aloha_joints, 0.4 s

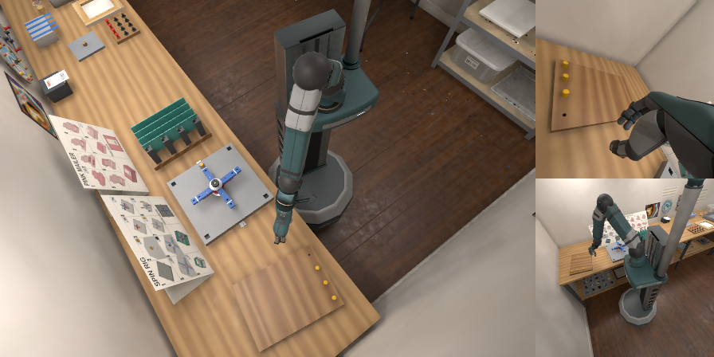R joints 46 34 123 -14 0, 428 -353 947, 1 0 -100, 70 -71 1, 29, tips 15 24 124, 24 69 126, 7 69 125. Torso joints 720. Base. Camera 728 -453 2100, -41 10 -90, 40 91 -8
[0.795, 0.589, 2.143, -0.244, 0.002, 0.31, 0.015, 0.024, 0.124, 0.024, 0.069, 0.126, 0.007, 0.069, 0.125, 0.720, 0.000, 0.000, 0.000]

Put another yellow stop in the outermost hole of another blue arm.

[0.597, 0.698, 1.932, -0.138, 0.004, 0.31, 0.015, 0.024, 0.124, 0.024, 0.069, 0.126, 0.007, 0.069, 0.125, 0.720, 0.000, 0.000, 0.000]
